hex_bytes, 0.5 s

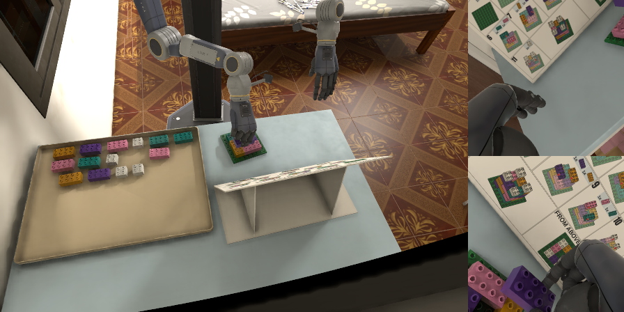R 49 748 555, -19 98 -8, 38 0 -93, 14, tips 16 27 124, 15 67 125, 6 45 63, -10 43 55, -22 42 51. L 311 704 768, 0 100 0, -3 0 100, 96, tips 15 12 123, 21 -106 124, 4 -106 125, -12 -107 122, -28 -104 102. Base. Camera 836, 3 84 55, 100 -4 0

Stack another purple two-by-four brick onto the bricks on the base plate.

8127FE843800800800FE9800800800800800800800800800800800800800800800800800800800800800000800800800800800800800800800800800800800800800800800800
